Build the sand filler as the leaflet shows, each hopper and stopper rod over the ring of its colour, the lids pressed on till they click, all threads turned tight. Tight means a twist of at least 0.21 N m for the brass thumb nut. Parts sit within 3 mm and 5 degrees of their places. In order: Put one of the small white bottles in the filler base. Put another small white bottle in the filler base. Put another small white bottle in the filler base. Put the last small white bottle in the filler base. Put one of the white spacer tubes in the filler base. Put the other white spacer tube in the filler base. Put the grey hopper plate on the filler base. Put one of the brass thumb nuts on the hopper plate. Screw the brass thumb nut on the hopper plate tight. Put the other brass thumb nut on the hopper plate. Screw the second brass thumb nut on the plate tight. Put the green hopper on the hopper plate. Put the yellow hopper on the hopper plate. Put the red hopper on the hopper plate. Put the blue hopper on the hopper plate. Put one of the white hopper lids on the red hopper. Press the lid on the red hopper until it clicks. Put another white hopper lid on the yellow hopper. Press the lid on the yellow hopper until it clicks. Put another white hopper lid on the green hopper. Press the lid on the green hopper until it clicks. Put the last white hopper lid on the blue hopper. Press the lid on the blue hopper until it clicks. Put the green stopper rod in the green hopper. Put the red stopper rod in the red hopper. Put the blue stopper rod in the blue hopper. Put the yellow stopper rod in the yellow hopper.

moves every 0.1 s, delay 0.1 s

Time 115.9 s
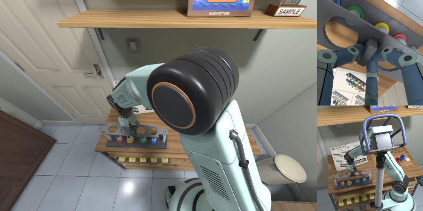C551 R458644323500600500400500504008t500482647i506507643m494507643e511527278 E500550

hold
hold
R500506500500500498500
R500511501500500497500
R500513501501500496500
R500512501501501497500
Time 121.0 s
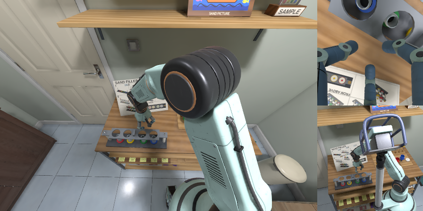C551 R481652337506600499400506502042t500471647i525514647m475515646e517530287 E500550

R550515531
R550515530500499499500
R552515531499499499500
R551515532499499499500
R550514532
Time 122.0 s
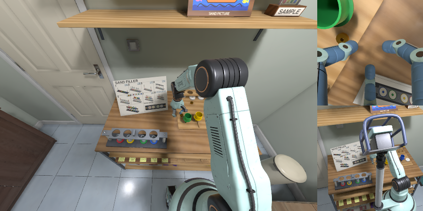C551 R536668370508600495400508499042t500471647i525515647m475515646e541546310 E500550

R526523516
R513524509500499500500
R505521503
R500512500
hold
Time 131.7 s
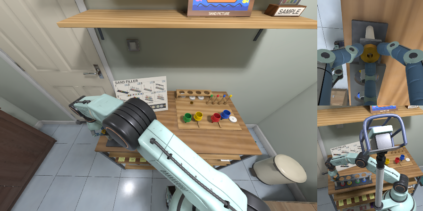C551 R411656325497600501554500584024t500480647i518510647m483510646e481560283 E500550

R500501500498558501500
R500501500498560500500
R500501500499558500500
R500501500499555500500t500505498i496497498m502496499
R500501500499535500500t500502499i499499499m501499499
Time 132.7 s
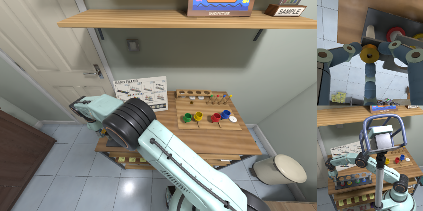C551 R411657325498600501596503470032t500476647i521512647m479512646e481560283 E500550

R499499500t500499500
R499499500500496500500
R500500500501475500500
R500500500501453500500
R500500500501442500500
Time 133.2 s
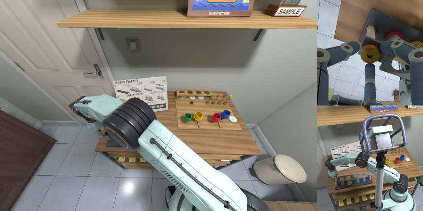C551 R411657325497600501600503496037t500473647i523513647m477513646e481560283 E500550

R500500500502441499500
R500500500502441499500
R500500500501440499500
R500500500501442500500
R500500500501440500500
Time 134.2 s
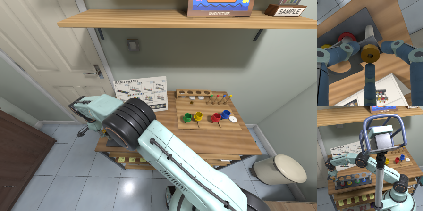C551 R411657325498600501443498582037t500474647i523513647m477513646e481560283 E500550

R500500500502441499500
R500500500502441499500
R500500500501440499500
R500500500501441499500
R500500500502440500500
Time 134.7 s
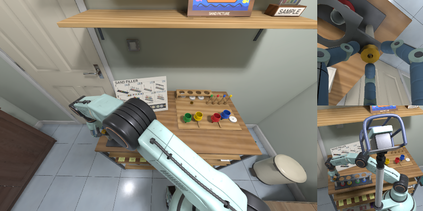C551 R411656325498600501401498486037t500474647i523513647m477513646e481560283 E500550

R500500500502440500500
R500500500502441499500
R500500500502441499500
R500500500501441499500
R500500500501441499500
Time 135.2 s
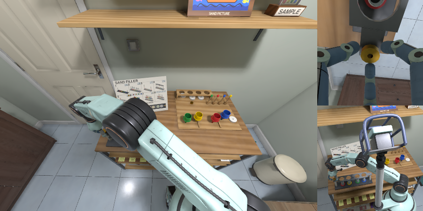C551 R411657325497600501470501404037t500474647i523513647m477513646e481559282 E500550

R500500500502441500500
R500500500502440500500
R500500500502444499500
R500500500501466499500
R500500500500487500500
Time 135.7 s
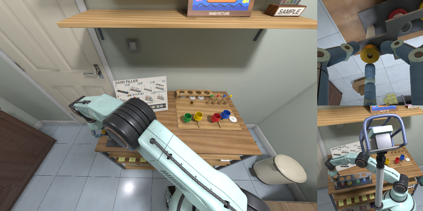C551 R411657325498600502567503426037t500474647i523513647m477513646e481560283 E500550

hold
hold
R500501500
R500502500t500507500i495497500m505497500
Rt500503500i498499500m501499500
Rt500506498i492496498m507496498
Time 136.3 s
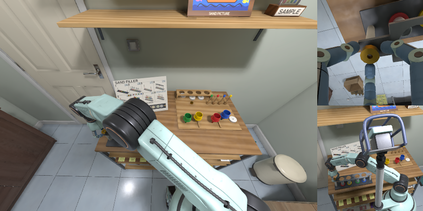C551 R411657325497600501571503429035t500475647i522513647m478513646e481560283 E500550

Rt500506500i495497500m504498500
Rt500505500
Rt500501499i499499499m501499499
Rt500505496i492495495m508495495
Rt500511494i486492492m514492492
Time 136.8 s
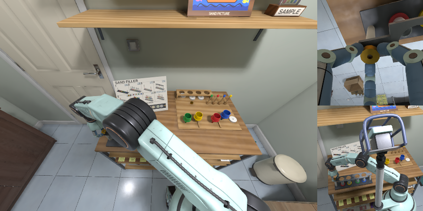C551 R411657325497600501571503429026t500479647i518510647m481511646e481560283 E500550

R499500500500504500500t500512494i485492492m515492492
R499499500499525500500m514492493
R500499500499547501500t500511495
R500499500499557501500
R500499500499559501500t500510496i485494493
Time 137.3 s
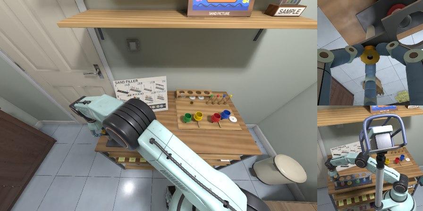C551 R411657325497600501541502409023t500481645i517509645m483511645e481560283 E500550

R500500500498560500500
R499499500498560500500
R499499500499559501500
R500500500499559501500
R500500500498559501500i484494492m512490493
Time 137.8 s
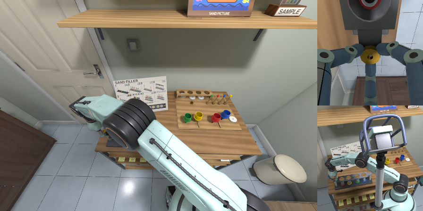C551 R411657325498600501437500423023t500481645i517509646m483511645e481560283 E500550

R499500500498559501500
R500499501499559501500
R500499501499560501500
R500500501498560501500
R500500501498559501500
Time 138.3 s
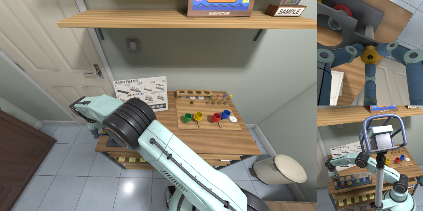C551 R411657325497600502403497523023t500481646i517509646m483510645e481560283 E500550

R500500501498559501500
R500500501499559501500
R500500501499561500500
R501500501498559500500
R501500500498558501500
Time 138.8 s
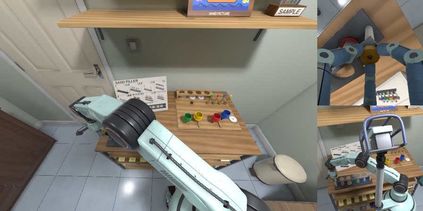C551 R411657325498600501479498598023t500481646i517509646m483510645e481560283 E500550

R501500500499559501500
R501500500499559501500
R501500500499559501500
R501500500499559500500
R500500500498559500500i484495492
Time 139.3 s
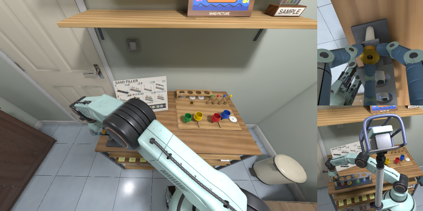C551 R411657325497600501578501563023t500480646i517509646m483510645e481560283 E500550

R500500500498559501500
R500499499499555501500t500508496i488496494m510493495
R500499499500534500500t500503499i496498499m504498499
R500500499500512500500t500499500i501500500m499501500
Rt500497500i503501500m497501500
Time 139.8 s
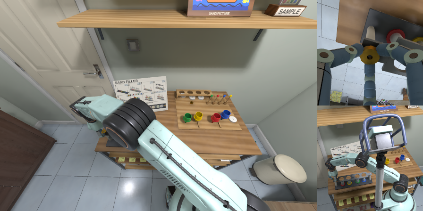C551 R411657325497600501596503473024t500480646i517510646m482510645e481560283 E500550

R500500500t500496500i503502500m497501500
hold
Ri501501500
Rt500498500i502501500m499501500
R500500500500496500500i502502500m498501500
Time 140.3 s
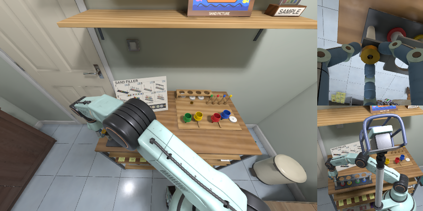C551 R411657325497600501596503471032t500476646i520511646m479511646e481560283 E500550

R500500500501476500500m498502501
R500500500501454499500
R500500500501443499500
R500500500501441500500
R500500500502441500500
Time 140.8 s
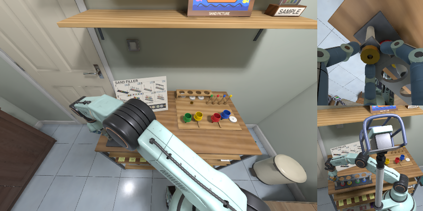C551 R411657325497600501588502548036t500474646i522513646m477513647e481560283 E500550

R500500500502440499500
R500500500502442499500
R500500500501442500500
R500500500501440499500
R500500500501440499500
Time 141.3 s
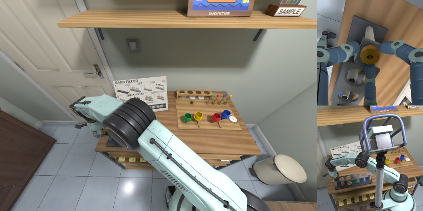C551 R411657325497600501506499600036t500474646i522513646m477513647e481560283 E500550

R500500500501440500500
R500500500502441500500
R500500500502440499500
R500500500502440499500
R500500500501440499500
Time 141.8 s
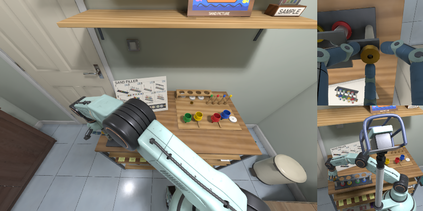C551 R411657325497600501413497550036t500474646i522513646m477513647e481560283 E500550

R500500500501440499500
R500500500502440499500
R500500500502440500500
R500500500501441500500
R500500500501440499500
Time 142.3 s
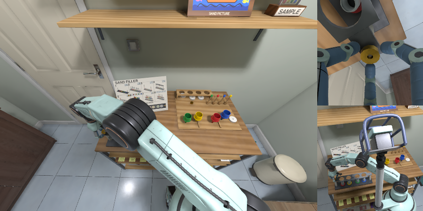C551 R411657325497600501417498444036t500474646i522513646m477513647e481560283 E500550

R500500500502440499500
R500500500502441499500
R500500500502441500500
R500500500501441500500
R500500500501441499500
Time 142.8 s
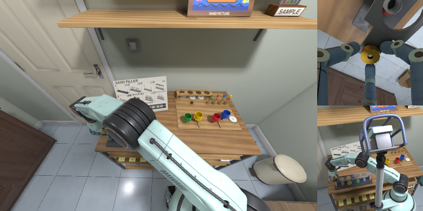C551 R411657325497600501515502401036t500474646i522513646m477513647e481560283 E500550

R500500500502445499500
R500500500501466500500
R500500500500487500500
R500500500500498500500
hold
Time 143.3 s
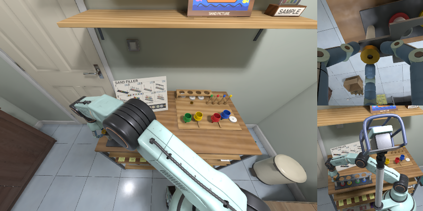C551 R411657325498600501571502430036t500474646i522513646m477513647e481560283 E500550

Rt500505500i496498500m505497500
Rt500511500i491494500m510494500
Rt500504500i498498500m503498499
Rt500503499i495497498m505497498
Rt500506496i491495495m510494494
Rt500507496
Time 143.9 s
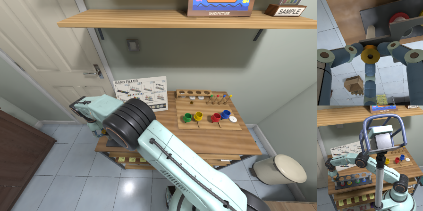C551 R411657325497600501571503429027t500479647i518511646m481511647e481560283 E500550

R500500500500504500500t500508497i490494496m511494495
R500499500500525500500
R500499500499547501500
R501500500498556501500t500509497i489495495m511493495
R501500500498559501500t500510496i487494494m512492494
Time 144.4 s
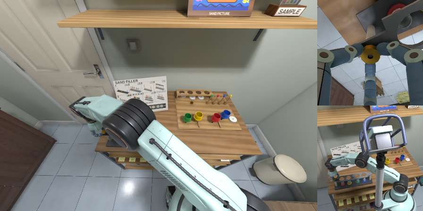C551 R411657325497600502541502409024t500480646i518509646m483510646e481560283 E500550

R500500500498561500500t500511495i486493493m514491493
R500500500498559500500t500512494i485492492m515491492
R500500500499559500500
R500500500499560501500t500511495
R500499500498560501500
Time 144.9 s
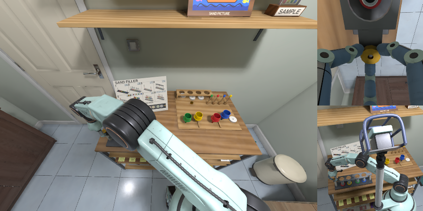C551 R411658325498600501437500423023t500481645i517510646m483510646e481560283 E500550

R500499500498559501500
R500500500499559501500
R500500500499559501500
R500499500498560501500
R499500500498560501500
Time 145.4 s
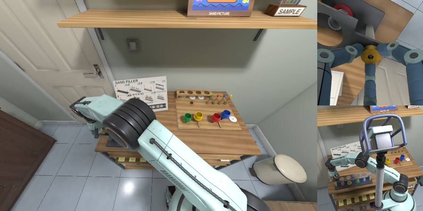C551 R411658325497600502403497522023t500481646i517510646m483510646e481560283 E500550

R499500500498559501500
R500499500498559501500
R500500500499559501500
R499500500499560500500
R499499500498560501500
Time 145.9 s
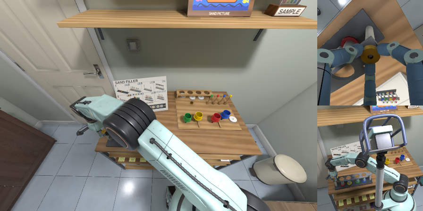C551 R411658325497600501477498597023t500481646i517510646m483509646e481560283 E500550

R500500501499559501500
R500500501499559501500
R500500500499559501500
R500500501498560501500
R500500501498559501500
